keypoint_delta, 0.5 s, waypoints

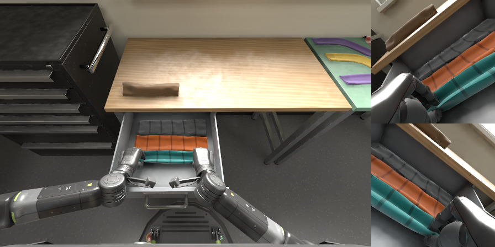R 44 655 249, -5 97 24, 0 -24 97, 0, tips 14 36 126, 20 50 125, 4 51 127, -13 47 122, -27 49 109. L -182 656 249, 5 97 24, 0 24 -97, 0, tips 16 -40 124, 21 -55 126, 4 -54 125, -13 -49 122, -27 -51 109. Base. Head 0 52. Camera 1323, 0 83 55, 100 0 0

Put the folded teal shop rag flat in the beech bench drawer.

R500500499499501491499503491t503524491i500489496m501493496r501500500l500500500 L500499499500501491500502491t501485494i499510496m500503499r500500500l500500500 B500500500 E499500
